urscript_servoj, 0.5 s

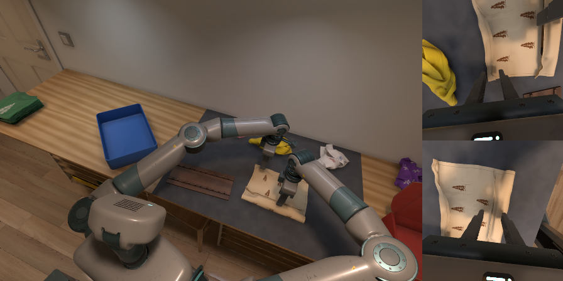R joints 125 46 -118 108 -68 82 -45, 564 -278 957, -1 0 -100, -99 -15 1, 47. L joints 106 -14 -102 40 112 -92 -29, 693 -147 957, 0 1 -100, -99 -14 0, 34. Torso joints 571. Base. Camera -1 -242 1820, 59 33 -74, 52 -85 3
servoj([2.1832, 0.8066, -2.0677, 1.8788, -1.1841, 1.4270, -0.7779]) # right
rq_move(162) # right
servoj([1.8569, -0.2474, -1.7769, 0.7040, 1.9498, -1.6130, -0.4983]) # left
rq_move(187) # left
set_torso([0.571])
set_base([0.000, 0.000, 0.0000])

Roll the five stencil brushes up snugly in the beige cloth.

servoj([2.1361, 0.7659, -2.0729, 1.6565, -1.1879, 1.4515, -0.9507]) # right
rq_move(172) # right
servoj([1.8537, -0.2471, -1.7783, 0.7050, 1.9485, -1.6101, -0.4983]) # left
set_base([0.000, 0.000, 0.0001])
